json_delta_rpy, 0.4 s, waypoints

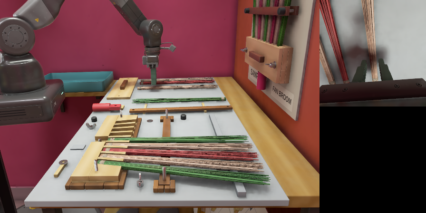R 545 171 53, 0 0 -100, -19 -98 0, 28. Base. Camera 406 -969 349, 13 93 -34, 99 -15 -4

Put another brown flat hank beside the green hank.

{"arm": {"position": {"x": 0.2, "y": -2.4, "z": 0.2}}, "base": {"forward": 0.0, "left": -0.1, "turn_left": 0.0}}
